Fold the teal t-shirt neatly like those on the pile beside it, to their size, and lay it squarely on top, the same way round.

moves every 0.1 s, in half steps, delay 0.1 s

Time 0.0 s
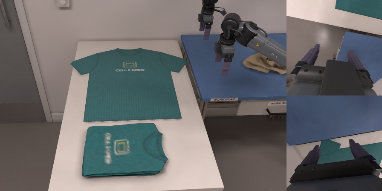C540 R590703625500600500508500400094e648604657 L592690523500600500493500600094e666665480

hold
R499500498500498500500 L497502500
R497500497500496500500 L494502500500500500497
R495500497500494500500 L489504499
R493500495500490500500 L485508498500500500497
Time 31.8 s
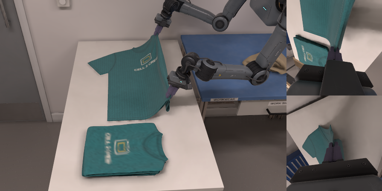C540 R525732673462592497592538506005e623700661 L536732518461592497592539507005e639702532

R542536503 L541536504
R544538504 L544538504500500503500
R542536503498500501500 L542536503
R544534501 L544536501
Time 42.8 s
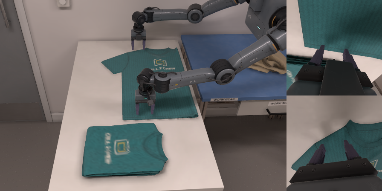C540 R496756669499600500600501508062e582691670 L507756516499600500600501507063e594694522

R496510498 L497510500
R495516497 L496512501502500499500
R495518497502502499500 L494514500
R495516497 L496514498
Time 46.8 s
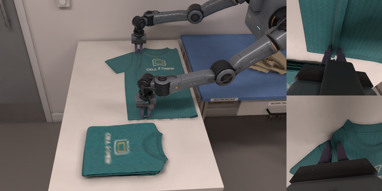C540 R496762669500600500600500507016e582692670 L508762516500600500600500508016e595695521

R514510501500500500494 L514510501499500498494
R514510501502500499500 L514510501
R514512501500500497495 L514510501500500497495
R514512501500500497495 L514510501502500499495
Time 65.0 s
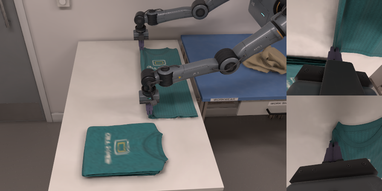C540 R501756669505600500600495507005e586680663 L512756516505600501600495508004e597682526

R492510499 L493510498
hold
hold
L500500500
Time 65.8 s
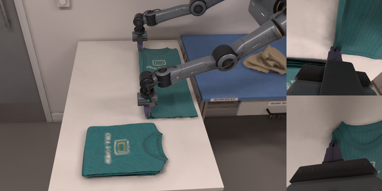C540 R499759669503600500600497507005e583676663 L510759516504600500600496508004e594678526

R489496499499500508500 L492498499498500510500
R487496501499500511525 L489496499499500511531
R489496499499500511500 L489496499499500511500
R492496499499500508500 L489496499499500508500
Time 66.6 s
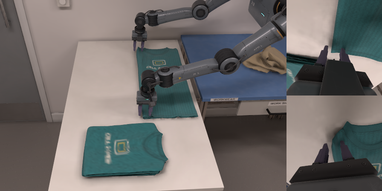C540 R495758669493600499599507507040e587682662 L507758516493600499599507508041e598683526

hold
R500496500 L500496500
R500490500500500500503 L498490501
R499486498 L501486502
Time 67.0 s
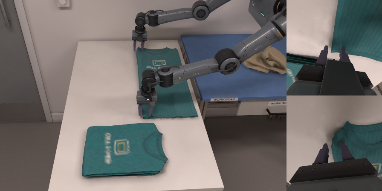C540 R495757669493600500599507507040e588683662 L507757516494600499599506508041e598683526

R500482497 L503482503500500500503
R500476494500498500500 L505478509500498500500
R503474492500494500505 L509474513501494502505
R504472486500490500500 L513474521503490500500
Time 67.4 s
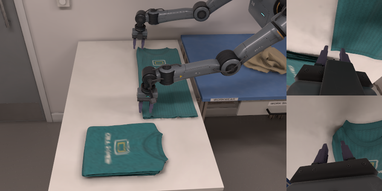C540 R495752668492600500599508509046e589684662 L507753517493600499599507509046e600685527

R504472480499486498500 L518474527504488502500
R503472473500482497500 L523472538504484502500
R505474469502478499505 L531474547506478500504
R508480464502476499500 L535478555508476501500
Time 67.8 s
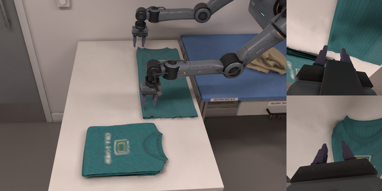C540 R496746663493600499598507520051e590686661 L512746524492600501598508520050e606691531

R510482457502474499500 L539484559508474501503
R510486451502472499500 L542488567506474500500
R509490450500474500504 L545490570506474500500
R509492450499474498500 L549494574508474501500
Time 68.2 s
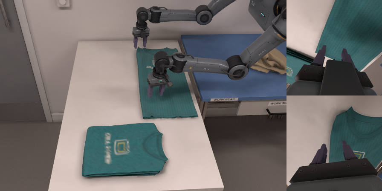C540 R498743653494600499592506540055e592687657 L521743538490599505592507539053e615699537

R511494445500472497503 L552496577508474501504
R511498443502472499500 L551498580507474502500
R511502443502474499500 L550502581507474502503
R511504443502474499500 L553506581508474501500
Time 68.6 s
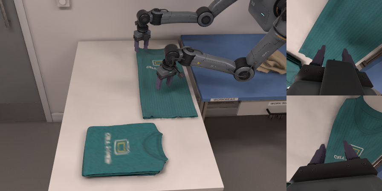C540 R501742641495600499582505558058e593688653 L532742555487599508582506557060e626705542

R511504443500474500504 L553506581508474501500
R511506443499474498500 L551506580507474502500
R512508444500472497503 L550508578507474502505
R509508447502472499500 L547510575508474501500e524508500
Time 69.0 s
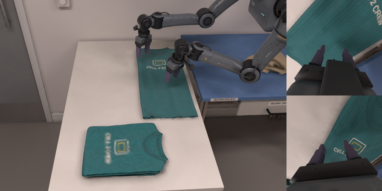C540 R503743629497600498568503573065e593688648 L544743573484598511568503573065e636709545

R509508450500474500500 L545510572508474501500e520506501
R507510454500474500500e503496479 L544510568508474501500
R509510455502474499505e500494479 L541512562507474502505
R508510458502474499500 L537512555506474500500
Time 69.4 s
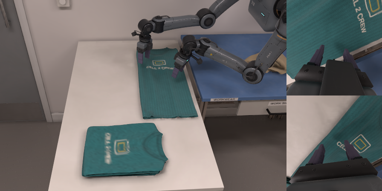C540 R505745618498600499552502586070e593687644 L553745589480597513552499585070e642710545

R505510466500474500500 L532510549507474502500
R503508473500472500500 L524508543508474501500
R504508478502472499503 L521508533508474501503
R504506483502476499500 L514506522507476502500
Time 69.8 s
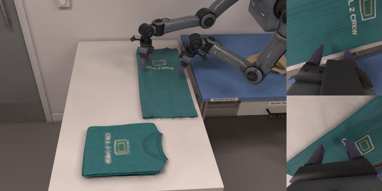C540 R507747611499600499532501595073e592685641 L560748599477596514533495594073e644711545

R501504489499478498500 L509506513507478502500
R502504493499480498500 L505504509506482500500
R500502497500484500500 L502502506504486502500
R499502498500490500500 L500502503503490500500
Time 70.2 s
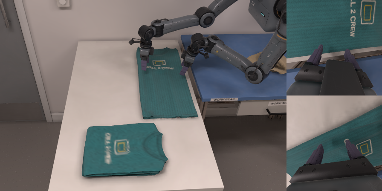C540 R507748609500600499517501599073e590683640 L562749602473595514518491598073e646711546

R500502500500494500500 L501502502502492499500
R500500500500496500500 L500500500
hold
hold
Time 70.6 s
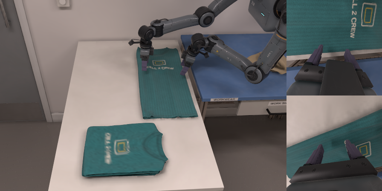C540 R507748608500600499512501599073e590683640 L562749602473595514514490599073e646711546

hold
B500500501
B499494511
B499483528
B499473544
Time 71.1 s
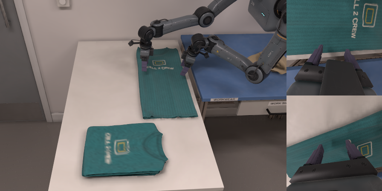C540 R507748606500600499510501600073e589682640 L562749600472595513511490599073e646711547

B498469552
B498470551
B499476540
B500487522
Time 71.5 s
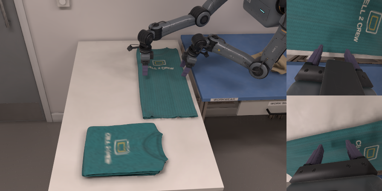C540 R507748595500600499495501600073e583682641 L562749598471595509497489599073e653711557

hold
R500500497500500500500 L500500497498500501500
hold
hold
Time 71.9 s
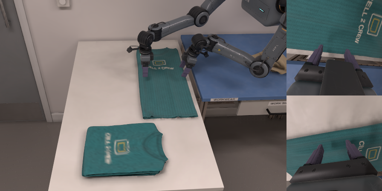C540 R506748593500600500493501600073e581682641 L562749597470595508494490599073e655711559

L498500501
hold
hold
hold
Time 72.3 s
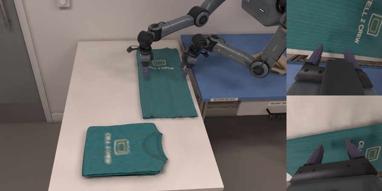C540 R506748593500600500493500600073e581682641 L562749598470595508494490599073e655711559

hold
hold
Le506502492
hold
Le508502488
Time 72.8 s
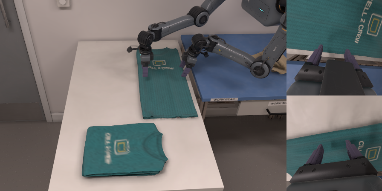C540 R506748594500600500493500600073e581682641 L562749598470595508494490599073e655711558

hold
R500504500 L500504500500500497500
R498510501 L498508501498500494500
R498514504 L498512501496500493500
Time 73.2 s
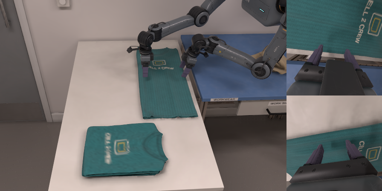C540 R506749593500600500493500600073e581682641 L562750598472596508494490599073e656711557

R498516501 L497516500496500490500
R500520500 L498518501495500488500
R498520501 L498518501495500488500
R498520501 L498520501495500488500
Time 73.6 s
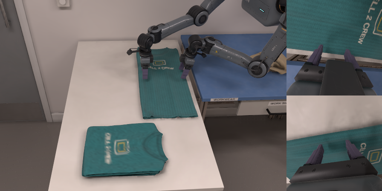C540 R506753594500600500493500600073e580681641 L561753598479598504494495600073e652710558

R498520501 L498520501495500488500
R498520501 L498518501495498488500
R498518501 L498516501496498490500
R500514500 L497512500498500491500
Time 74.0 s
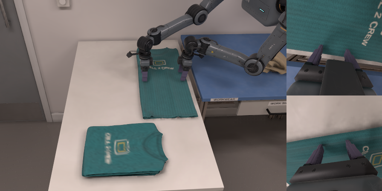C540 R506757594500600500493500600073e579680641 L561757598488599500492499600073e647709560

R500508500 L500510500
L500504500500500497500
R500500500
hold
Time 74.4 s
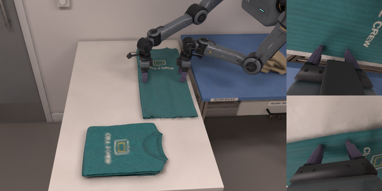C540 R506759594500600500493500600073e578679640 L561759598492600500492500600073e645708562

hold
R500502500
R500504500 L500504500
R499506498 L498506501
R500510500 L498508501
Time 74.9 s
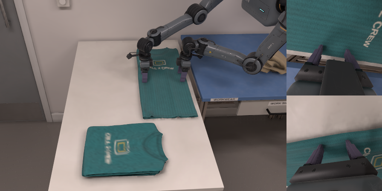C540 R506759594500600500493500600073e578679640 L561759598491600500492500600073e645708562

R500510500 L500506500
R500510500 L500506500
R502508499 L500508500
R500508500 L500508500
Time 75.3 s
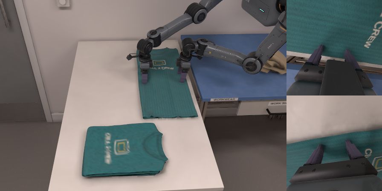C540 R506761594500600500493500600073e577677639 L560761598491600500492500600073e645708563

R500510500 L500508500
R500510500
L502506499
hold
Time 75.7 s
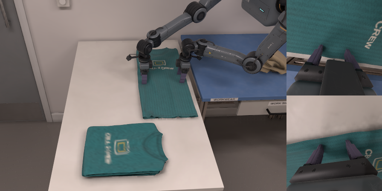C540 R505762594500600500493500600073e577675639 L560762598491600500492500600073e645708563

L502506499
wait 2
R505508503
R505508503500500500495 L502506499498500501495
hold
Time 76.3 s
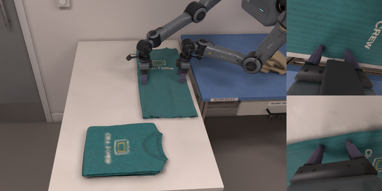C540 R505762594500600500493500600072e577675639 L560762598492600500492500600073e645708563

R504510502 L502506499500500500495
hold
hold
hold
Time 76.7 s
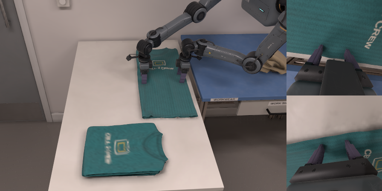C540 R505762594500600500492500600068e577675639 L560762598491600500493500600068e645708563

R505508503500500500493 L503506500500500500493
hold
hold
hold
